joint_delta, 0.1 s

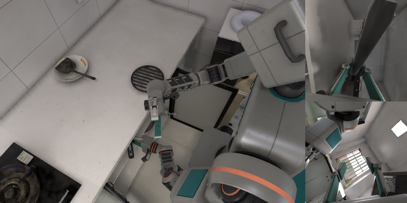R joints 43 4 -53 86 -57 70 -9, 399 182 623, -42 79 44, 32 -33 89, 70. L joints 38 3 -99 38 -35 -77 -120, 639 129 104, 98 6 -16, 17 -20 96, 22. Torso joints 220. Camera 241 464 1333, 26 -44 -86, -88 -47 -3

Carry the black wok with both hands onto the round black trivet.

R397450527481558469484500 L506539486536482507514478
